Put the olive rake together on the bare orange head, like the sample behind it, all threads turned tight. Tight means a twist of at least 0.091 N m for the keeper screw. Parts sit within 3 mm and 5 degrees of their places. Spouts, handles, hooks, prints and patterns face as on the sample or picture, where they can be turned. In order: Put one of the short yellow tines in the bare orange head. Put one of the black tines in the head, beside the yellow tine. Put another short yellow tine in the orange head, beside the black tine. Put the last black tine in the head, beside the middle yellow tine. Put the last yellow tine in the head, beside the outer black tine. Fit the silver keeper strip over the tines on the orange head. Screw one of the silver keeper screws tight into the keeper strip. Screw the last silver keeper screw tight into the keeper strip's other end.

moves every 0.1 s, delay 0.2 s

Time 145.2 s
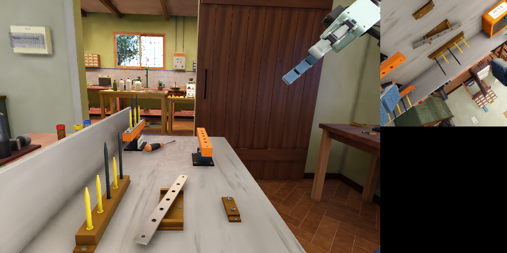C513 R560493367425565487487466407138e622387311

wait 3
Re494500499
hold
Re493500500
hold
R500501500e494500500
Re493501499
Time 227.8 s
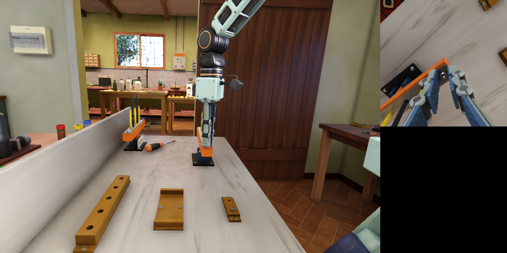C513 R516544398501600500472500404017e566422348

R500499500500444501500
R500499500500444500500
R500500500500444500500
R500501500500446500500
R500500500500445501500
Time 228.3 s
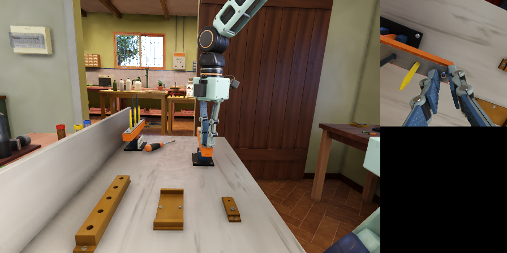C513 R516544398501600500570499428017e570420355

R500500500500445501500
R500500501500444500500
R500500500500444500500
R500500500500445500500
R500499500500445500500
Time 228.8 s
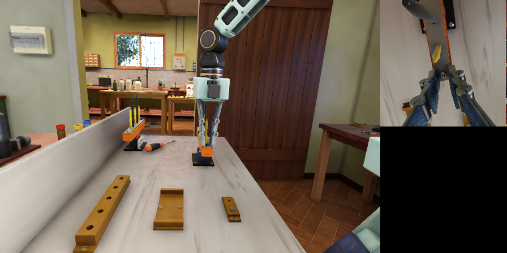C513 R516544398501600500597499523017e574419362

R500500500500445500500
R500500500500445500500
R500500500500445500500
R500500500500445500500e510502516
R500501500500444500500
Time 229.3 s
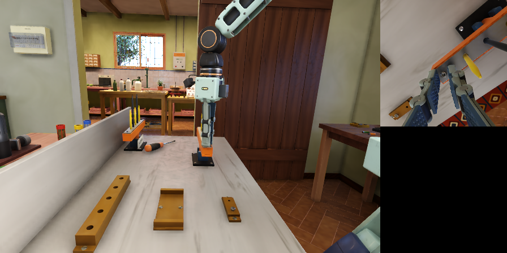C513 R516544398501600499530500595017e578420368

R501501501500444500500
R500500500500445500500
R500499500500445500500
R500500500500445500500
R500501500500445500500
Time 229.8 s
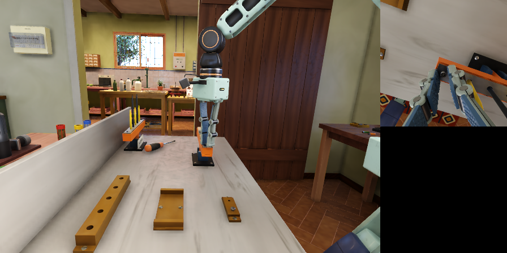C513 R516544398502600500433501574017e582421376

R500500500500445500500
R500500500500444500500
R500500500499445500500
R500500500499445500500e511511520
R500500500500449500484e511512521
